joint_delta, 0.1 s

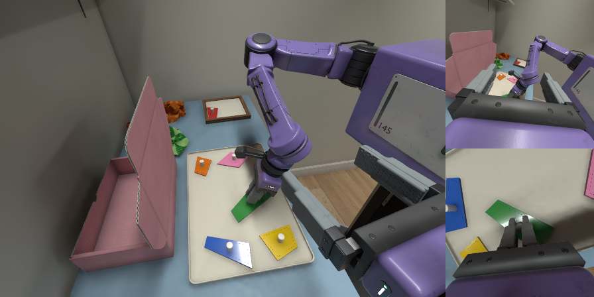R joints 100 35 68 121 40 93 82, 451 -98 29, 35 -12 -93, -32 -95 0, 14. L joints 144 68 39 117 32 -55 101, 447 107 335, 5 -100 -7, -100 -5 5, 94. Torso joints 680. Base. Camera 602 233 516, -17 -74 -65, -96 27 -6

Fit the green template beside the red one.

R531514516516527520479486 L501501500501499501500500 B500500500
